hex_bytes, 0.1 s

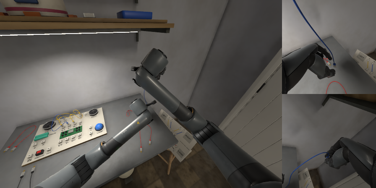R 90 242 492, 16 92 35, 26 -38 89, 0, tips 17 39 123, 24 54 126, 6 48 123, -14 42 56. L 22 511 481, 33 93 14, 40 0 -91, 20, tips 17 -21 124, 26 -71 125, 6 -44 75, -13 -40 66. Base. Head 0 36. Camera 1472, 0 59 81, 100 0 0

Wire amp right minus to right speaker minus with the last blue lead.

800800800800800800FFF800800800800800800800800800800800800830816816800800800D1E8007A97F47EF8527F28007F77E48047FD7ED800800800800800
